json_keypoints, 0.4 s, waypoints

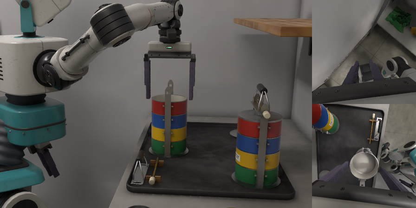R 310 -428 1009, 1 0 -100, -62 78 0, 122. L 211 158 589, 29 -21 -93, -6 -98 21, 40. Base. Camera -541 -1242 1265, 68 70 -24, 72 -70 0
{"right": {"points": [309.1, -428.1, 1128.6, 354.1, -483.8, 1008.9, 265.8, -372.5, 1008.3]}, "left": {"points": [175.7, 183.4, 700.8, 208.8, 128.6, 595.1, 212.4, 186.7, 582.8]}, "base": [0.0, 0.0, 0.000]}

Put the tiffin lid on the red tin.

{"right": {"points": [362.0, -414.7, 1147.0, 403.4, -474.4, 1028.0, 335.4, -349.6, 1026.6]}, "left": {"points": [175.7, 183.6, 700.7, 208.8, 128.7, 595.1, 212.5, 186.8, 582.7]}, "base": [0.1, 0.0, 0.000]}
